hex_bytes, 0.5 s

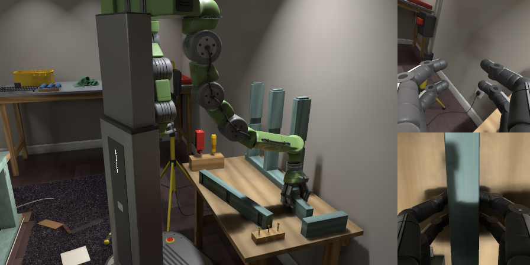R 426 704 1160, 8 97 -25, -96 0 -29, 33, tips 18 -24 147, 18 25 147, -18 25 147, -18 -24 147. L -172 530 1689, 42 6 90, 86 -33 -38, 46, tips 18 31 147, 18 -31 146, -18 -31 146, -18 31 147. Base. Camera 743, 0 31 95, 100 -1 0

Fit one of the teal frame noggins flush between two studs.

8428036E0811804805E498009897458005DE6DD8005F36E78009FA6E7800800800800800800A1D800800800800800800800800800800800800800800800
